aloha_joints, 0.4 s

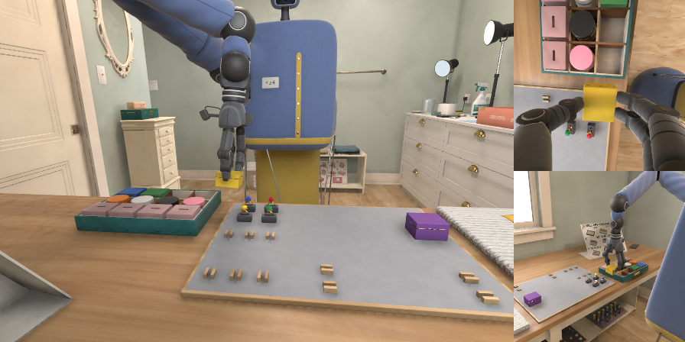R joints 119 28 -119 136 -68 3 12, 549 -122 873, 10 -8 -99, -99 -2 -10, 49, tips 0 -36 176, 15 35 178, -15 35 178. Torso joints 586. Base. Camera 1246 64 1059, -95 -16 -26, -15 99 -2
[2.075, 0.495, -2.079, 2.372, -1.190, 0.049, 0.202, 0.32, 0.000, -0.036, 0.176, 0.015, 0.035, 0.178, -0.015, 0.035, 0.178, 0.586, 0.000, 0.000, 0.000]

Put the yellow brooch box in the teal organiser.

[2.121, 0.666, -2.170, 2.453, -1.239, -0.031, 0.090, 0.23, 0.000, -0.014, 0.170, 0.015, 0.018, 0.174, -0.015, 0.018, 0.174, 0.586, 0.000, 0.000, 0.000]
